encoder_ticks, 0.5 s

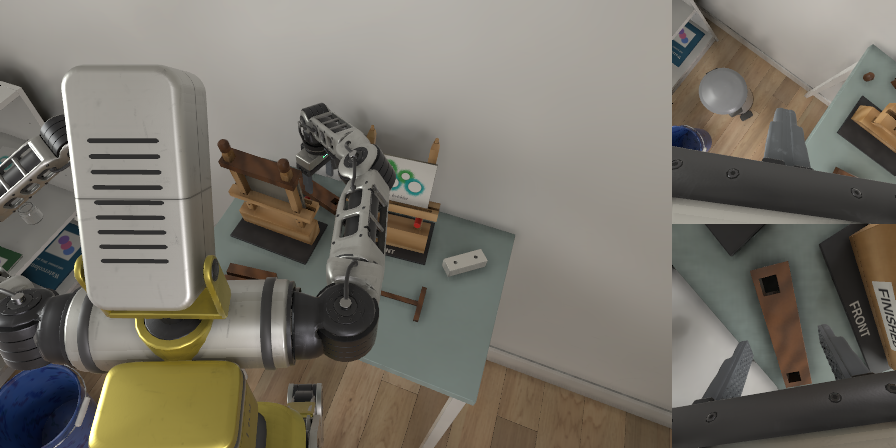R joints 90 12 -121 42 -65 70 157, 599 -170 74, 0 0 -100, -75 67 0, 70. L joints 68 57 -51 119 -115 96 51, 478 251 266, 49 0 -87, 0 -100 0, 0. Torso joints 392. Base. Camera -237 -212 1006, 59 0 -80, -2 -100 -1
3070,2189,669,2523,1303,2841,3829,70,2826,2697,1467,3401,735,3141,2629,0,392,0,0,2048

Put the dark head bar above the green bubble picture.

2981,2144,669,2416,1295,2804,3787,70,2826,2697,1467,3401,735,3141,2629,0,392,0,0,2048
